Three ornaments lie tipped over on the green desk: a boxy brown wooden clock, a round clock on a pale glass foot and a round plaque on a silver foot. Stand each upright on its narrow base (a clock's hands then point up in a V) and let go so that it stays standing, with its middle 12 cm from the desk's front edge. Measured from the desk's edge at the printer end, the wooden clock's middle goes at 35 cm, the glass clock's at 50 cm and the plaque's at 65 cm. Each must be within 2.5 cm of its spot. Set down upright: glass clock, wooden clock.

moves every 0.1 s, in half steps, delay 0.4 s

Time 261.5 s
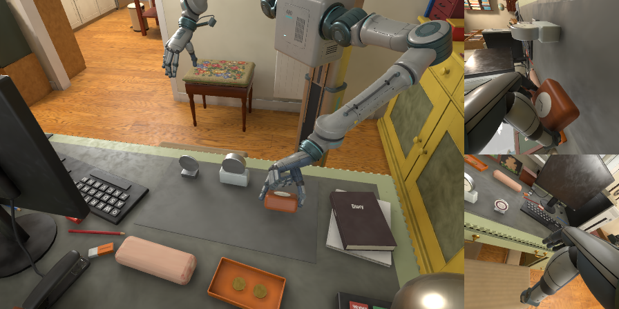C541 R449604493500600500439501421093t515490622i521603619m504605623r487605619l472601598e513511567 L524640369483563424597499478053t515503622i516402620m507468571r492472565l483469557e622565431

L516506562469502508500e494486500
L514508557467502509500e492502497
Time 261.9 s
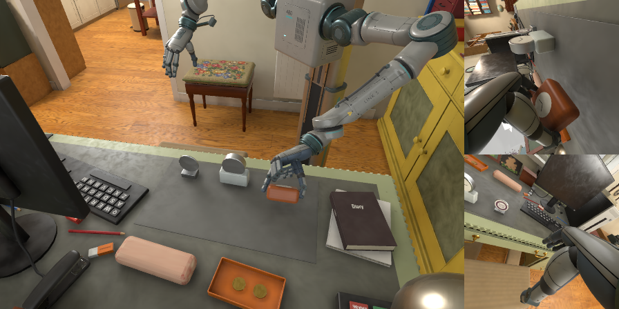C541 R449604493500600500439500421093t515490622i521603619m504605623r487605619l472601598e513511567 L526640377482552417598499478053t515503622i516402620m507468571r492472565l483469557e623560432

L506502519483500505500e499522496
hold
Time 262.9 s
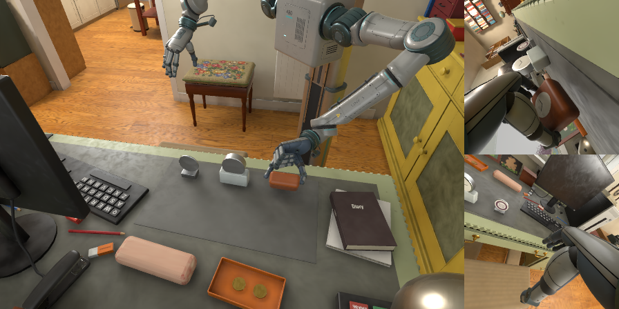C541 R450604493500600500439500421093t515490622i521603619m504605623r487605619l472601598e513511567 L530643390478524406597500477053t516503622i516402620m507468571r492472565l483469557e622564431

L505508517
L504508516t505486501i501507502m500499499r500499498
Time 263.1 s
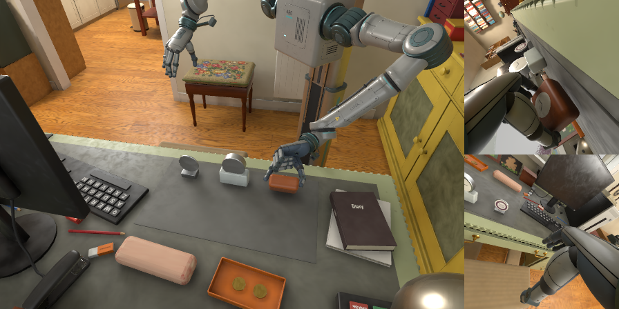C541 R450604493500600501439500421093t515490622i521603619m504605623r487605619l472601598e513511567 L529645390478524405597500478053t515503622i515402620m507468571r492472565l483469557e621567431

L504508516
L504510516
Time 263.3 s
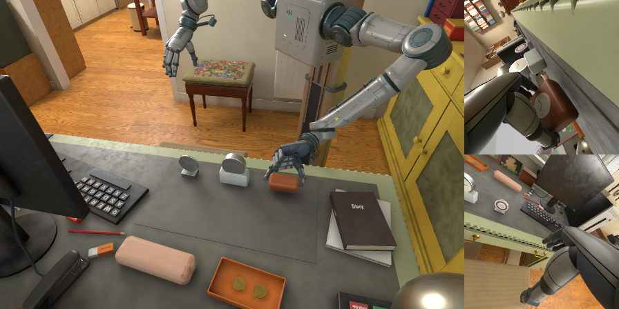C541 R450604493500600500439500421093t515490622i521603619m504605623r487605619l472601598e513511567 L530646391478524405597501478053t513503622i515402620m507468571r492472565l483469557e621567430

L504512516
L503512514
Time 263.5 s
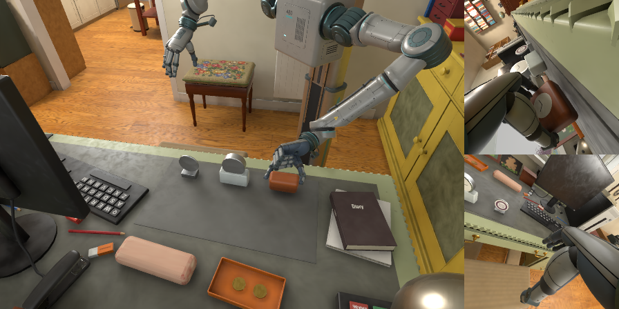C541 R450604493500600500439500421093t515490622i521603619m504605623r487605619l472601598e513511567 L530646393478524405597500478053t512503622i515402620m507468571r492472565l483469557e620567430

L503508507
Lt506487501i499507501r500500498
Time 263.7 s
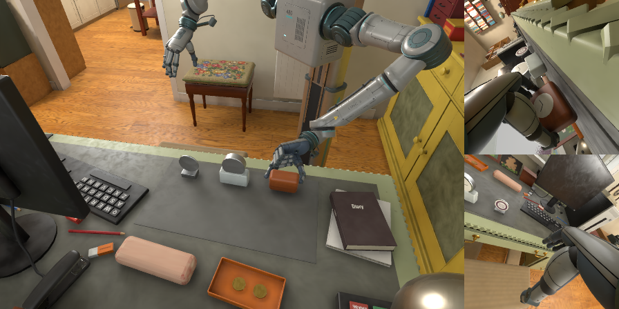C541 R450604493500600500439500421093t515490622i521603619m504605623r487605619l472601598e513511567 L530647395478524405597500477053t513503622i516402620m507467570r492471565l483469557e621567430

hold
hold
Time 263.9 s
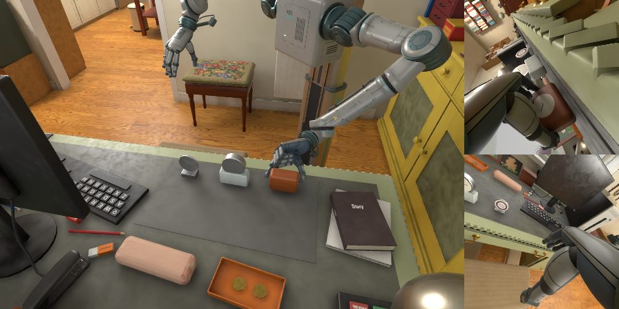C541 R450604493500600500439500421093t515490622i521603619m504605623r487605619l472601598e513511567 L531648396478524405597500478053t513503622i516402620m507467570r492471564l483469557e621568430

L500500500t502493501i499503501r500500499
L501498502t499500500i501500500r500500501l500500501
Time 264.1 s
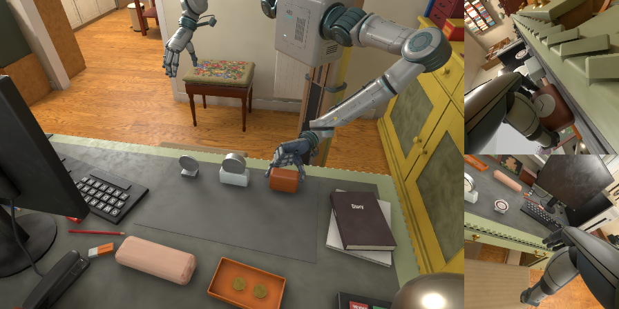C541 R450604493500600500439500421093t515490622i521603619m504605623r487605619l472601598e513511567 L531649397478524405597500477053t513503622i516402620m507467570r492471564l483469557e622569431

L499498503t499502500i501498500l500500501
L500496504503500501500t499504500i501496499l501500500
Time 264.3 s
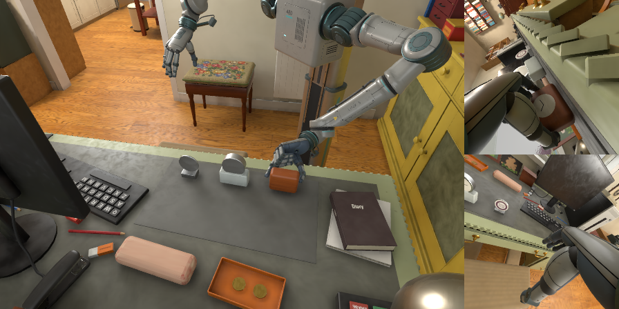C541 R450604493500600500439500421093t515490622i521603619m504605623r487605619l472601598e513511567 L531649397478524405597500477053t515503622i515402620m507467570r492471564l483469557e622569431

L503484512508500499500t499506500i500495499m500500504r500500503l500500502
L503470518514500497500t500505500m500498509r500500505l500501506
